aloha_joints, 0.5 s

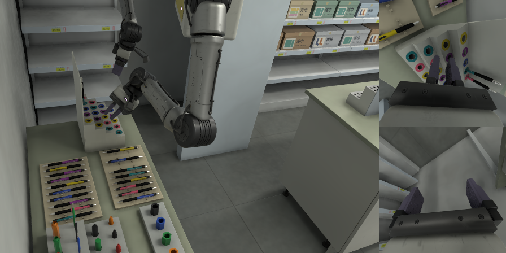R joints 64 48 -125 128 20 -71 114, 303 -221 143, 31 -4 -95, 13 99 0, 94. L joints 0 29 -60 120 -28 -87 -38, 319 131 132, 65 18 -73, 75 -27 60, 17. Torso joints 566. Base. Camera 249 1186 871, -17 -79 -59, -98 12 12
[0.006, 0.505, -1.048, 2.100, -0.483, -1.512, -0.668, 0.18, 1.124, 0.837, -2.185, 2.241, 0.341, -1.233, 1.986, 1.00, 0.566, 0.000, 0.000, 0.000]

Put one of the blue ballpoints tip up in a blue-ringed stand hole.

[-0.267, 0.512, -0.723, 2.150, -0.295, -1.356, -0.053, 0.18, 1.122, 0.836, -2.185, 2.238, 0.339, -1.232, 1.987, 1.00, 0.567, 0.000, 0.000, 0.000]
